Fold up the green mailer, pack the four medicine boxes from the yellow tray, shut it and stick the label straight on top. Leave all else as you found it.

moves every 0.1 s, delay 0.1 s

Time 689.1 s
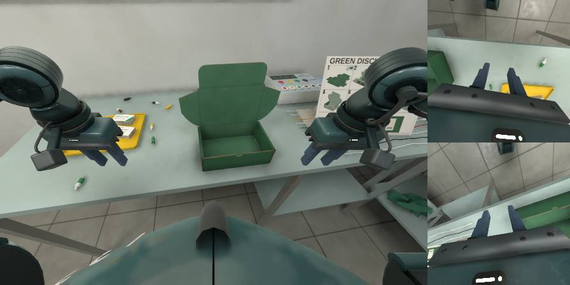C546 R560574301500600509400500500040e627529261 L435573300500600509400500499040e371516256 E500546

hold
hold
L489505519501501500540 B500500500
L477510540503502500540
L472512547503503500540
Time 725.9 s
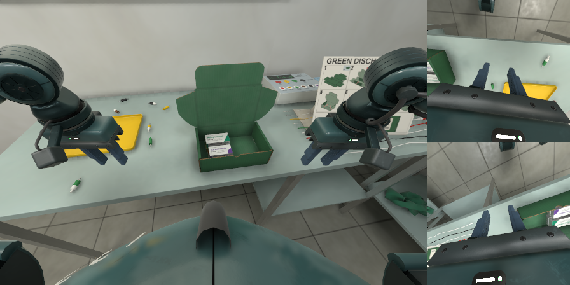C546 R560574301500600509400500500040e625529261 L435573301500600509400500499040e369520258 E500546

B506469499
B506470499
B506472499
B505477500
B504484500
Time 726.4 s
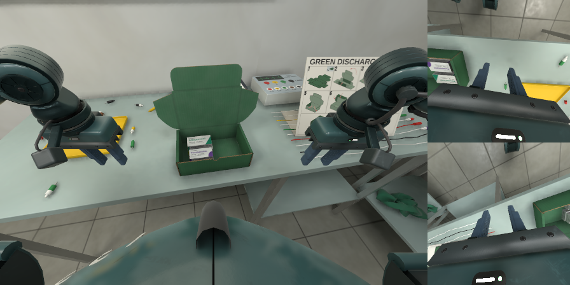C546 R560574301500600509400500500040e624529261 L435573301500600509400500499040e368520258 E500546

B502492500
hold
hold
hold
hold
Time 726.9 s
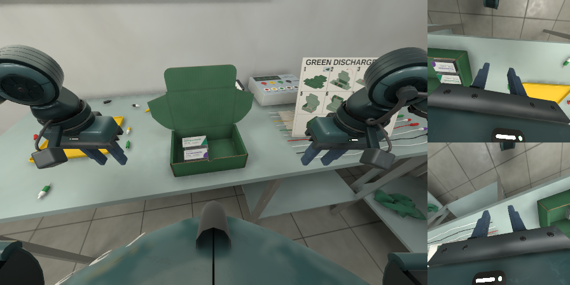C546 R560574301500600509400500500040e626529261 L435573301500600509400500499040e370520258 E500546

hold
R495484515495508504490 L507502505502499500486
R489469531490517508500 L514505510505498500500
R487464537488520510500 L516506513506497501500
R487464536488520510500 L516506512506497500500
R487463536488520510500 L516506512505498500500
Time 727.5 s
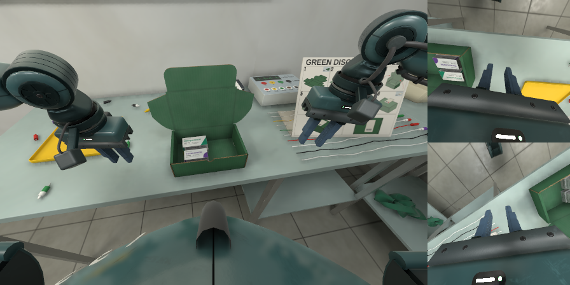C546 R556563312491600497402492520030e621525270 L440575304499599515400499496026e373519263 E500546

R487463537488520509500 L516505512505498500500
R487464538488520509500e474483525 L516505512506497500500
R486464538488520510500 L516505512506497500500
R483465538488521510500 L516505512506498501500
R479469539488523510500 L516506512506498501500
